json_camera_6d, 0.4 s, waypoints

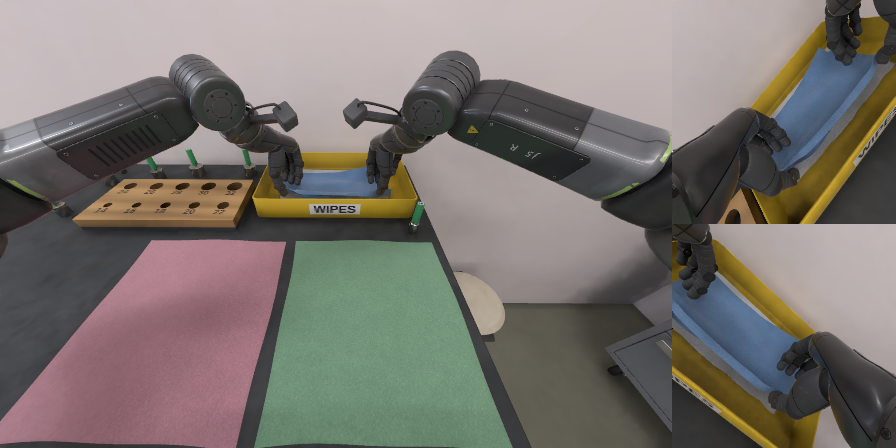R 89 -87 483, -4 73 68, -16 -68 72, 31, tips 15 24 125, 21 70 126, 4 70 125, -13 71 122, -27 72 110. L -101 -85 485, 5 75 66, -39 63 -67, 32, tips 15 -23 124, 21 -70 126, 4 -70 125, -12 -71 122, -28 -72 110. Base. Head 0 22. Camera 307, 0 -73 -68
{"right": {"position": [0.089, -0.087, 0.483], "rotation": [-0.986, 0.078, -0.145, -0.159, -0.681, 0.715], "gripper": 0.031, "thumb": [0.015, 0.024, 0.125], "index": [0.021, 0.070, 0.126], "middle": [0.004, 0.070, 0.125], "ring": [-0.013, 0.071, 0.122], "little": [-0.027, 0.072, 0.110]}, "left": {"position": [-0.101, -0.085, 0.485], "rotation": [0.919, 0.226, -0.322, -0.391, 0.627, -0.674], "gripper": 0.032, "thumb": [0.015, -0.023, 0.124], "index": [0.021, -0.070, 0.126], "middle": [0.004, -0.070, 0.125], "ring": [-0.012, -0.071, 0.122], "little": [-0.028, -0.072, 0.110]}, "base": [0.000, 0.000, 0.000], "head": [-0.001, 0.382]}

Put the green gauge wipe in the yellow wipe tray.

{"right": {"position": [0.089, -0.100, 0.473], "rotation": [-0.986, 0.078, -0.145, -0.159, -0.681, 0.715], "gripper": 0.031, "thumb": [0.015, 0.024, 0.125], "index": [0.021, 0.071, 0.126], "middle": [0.004, 0.071, 0.124], "ring": [-0.013, 0.071, 0.122], "little": [-0.027, 0.073, 0.110]}, "left": {"position": [-0.100, -0.098, 0.475], "rotation": [0.921, 0.223, -0.319, -0.387, 0.628, -0.676], "gripper": 0.031, "thumb": [0.015, -0.023, 0.124], "index": [0.021, -0.071, 0.126], "middle": [0.004, -0.072, 0.125], "ring": [-0.012, -0.071, 0.122], "little": [-0.028, -0.074, 0.110]}, "base": [0.000, 0.000, 0.000], "head": [-0.001, 0.382]}
